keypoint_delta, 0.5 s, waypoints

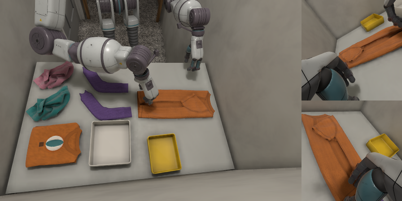R 67 743 391, -17 94 29, 57 33 -75, 34, tips 21 31 153, 30 85 154, 6 85 155. L 323 738 593, 0 100 0, -29 0 96, 38, tips 21 -29 154, 30 -87 155, 6 -87 154. Base. Camera 822, 12 90 42, 99 -13 0

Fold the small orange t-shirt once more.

R497500500484515450533500498t500500500i500501500m500500500 L500500500498500505501500496t500500500i500499500m500499500 B500500500
